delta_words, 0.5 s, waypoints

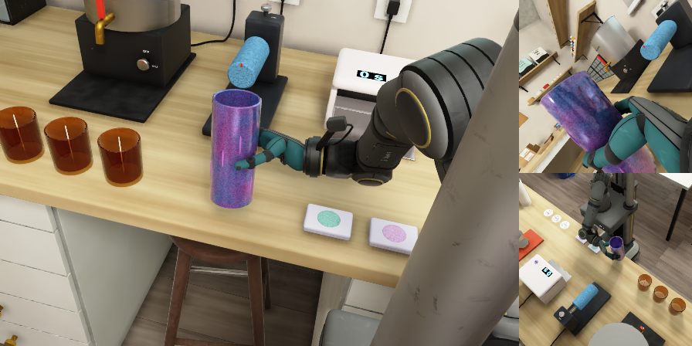R -9 445 566, -89 2 -45, -44 16 88, 64, tips 11 2 105, 18 78 106, 3 79 105. Camera 575, 5 65 76, 100 -8 0

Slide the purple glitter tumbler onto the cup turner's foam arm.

R left 14 up 34 away 27 tipnear 21 cw 10 tipright 1 close 15t504531497i500481500m500490499
